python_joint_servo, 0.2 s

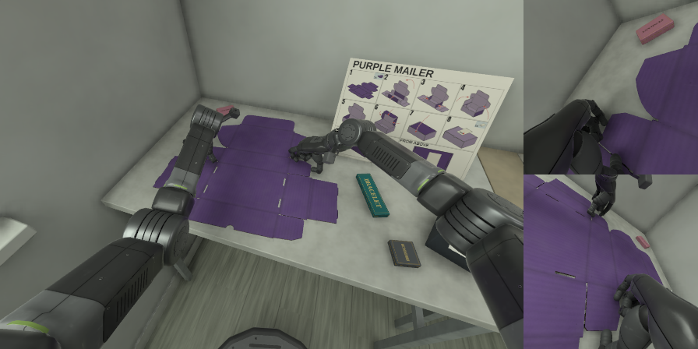R joints 69 25 -69 59 87 -50 -33, 638 -108 -1, 4 5 -100, 58 81 7, 30, tips 15 15 107, 16 78 108, 6 44 75, -10 40 66, -21 39 60. L joints 55 -1 -9 54 -19 -84 52, 670 227 -1, -4 -5 -100, -70 -71 6, 31, tips 16 -16 107, 16 -79 108, 6 -44 74, -10 -40 66, -21 -39 59. Torso joints 256. Base. Head 3 44. Camera 110 3 543, 67 4 -75, 5 -100 0
right.servo_j([1.212, 0.441, -1.199, 1.024, 1.512, -0.881, -0.573])
right.gripper.move(0.030)
right.move_thumb(0.015, 0.015, 0.107)
right.move_index(0.016, 0.078, 0.108)
right.move_middle(0.006, 0.044, 0.075)
right.move_ring(-0.010, 0.040, 0.066)
right.move_little(-0.021, 0.039, 0.060)
left.servo_j([0.963, -0.016, -0.165, 0.944, -0.339, -1.466, 0.902])
left.gripper.move(0.031)
left.move_thumb(0.016, -0.016, 0.107)
left.move_index(0.016, -0.079, 0.108)
left.move_middle(0.006, -0.044, 0.074)
left.move_ring(-0.010, -0.040, 0.066)
left.move_little(-0.021, -0.039, 0.059)
torso.move(0.256)
base.move(0.000, 0.000, 0.000)
head.move(0.052, 0.768)

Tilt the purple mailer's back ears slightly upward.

right.servo_j([1.215, 0.447, -1.197, 1.041, 1.510, -0.884, -0.559])
right.move_thumb(0.016, 0.016, 0.107)
right.move_index(0.016, 0.079, 0.108)
right.move_ring(-0.011, 0.040, 0.066)
right.move_little(-0.021, 0.039, 0.059)
left.servo_j([0.965, -0.017, -0.164, 0.961, -0.336, -1.486, 0.894])
left.gripper.move(0.030)
left.move_index(0.016, -0.078, 0.108)
left.move_little(-0.020, -0.039, 0.059)
